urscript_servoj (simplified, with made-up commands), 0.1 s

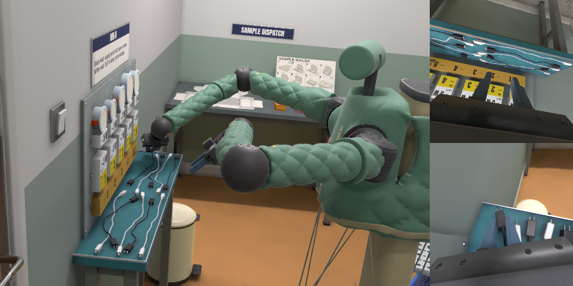R joints 97 46 -114 98 52 -92 -59, 871 -407 788, 31 -64 -71, -90 -44 0, 17. L joints 101 46 -101 140 48 -87 97, 634 107 930, 71 0 -71, 0 100 0, 40. Torso joints 524. Base. Camera 524 1734 1591, 3 -94 -33, -100 -6 8
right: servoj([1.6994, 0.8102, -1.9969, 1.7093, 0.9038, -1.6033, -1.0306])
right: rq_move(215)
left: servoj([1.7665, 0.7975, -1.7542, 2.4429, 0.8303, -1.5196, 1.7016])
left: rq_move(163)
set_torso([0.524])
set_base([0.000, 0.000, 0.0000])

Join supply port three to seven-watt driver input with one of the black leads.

right: servoj([1.7433, 0.8660, -1.9889, 1.8383, 0.8933, -1.6319, -1.0539])
right: rq_move(236)
left: servoj([1.7660, 0.7966, -1.7545, 2.4425, 0.8297, -1.5201, 1.7021])
set_base([0.000, 0.000, -0.0002])
